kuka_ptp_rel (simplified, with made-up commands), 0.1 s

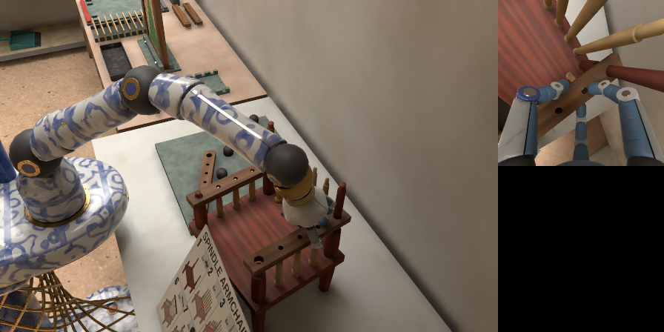R joints 22 53 -45 60 57 75 -17, 582 -375 291, 36 10 -93, 64 -75 17, 35, tips 0 -28 146, 18 10 144, -24 14 147. Torso joints 589. Base. Camera 222 -918 1064, 26 68 -68, 93 -37 -1

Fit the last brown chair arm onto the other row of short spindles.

PTP_REL {A1 -0.09, A2 0.08, A3 0.14, A4 0.42, A5 0.07, A6 -0.42, A7 -0.25}
GRIP(20.0)
